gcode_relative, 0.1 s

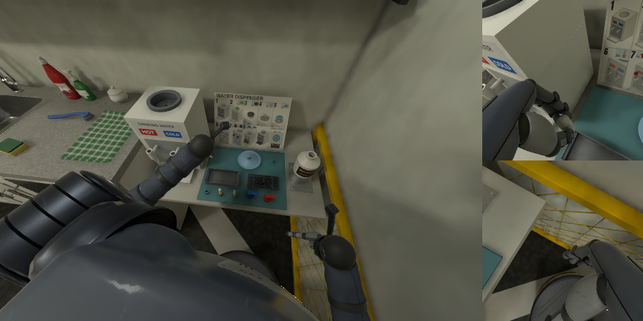R 326 -104 120, 6 58 -81, 36 -77 -53, 96, tips 15 -12 123, 21 106 124, 4 106 125, -13 107 122, -28 104 102. L 440 359 220, 29 -10 -95, -32 -95 0, 11, tips 15 -34 124, 24 -60 126, 5 -60 125, -10 -41 57, -22 -41 52. Base. Head 28 54. Camera 114 34 763, 52 28 -81, 47 -88 0

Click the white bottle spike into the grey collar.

T2 G91 G1 X12.2 Y5.7 Z19.1 A-0.1 B0.0 C0.5 S0.3
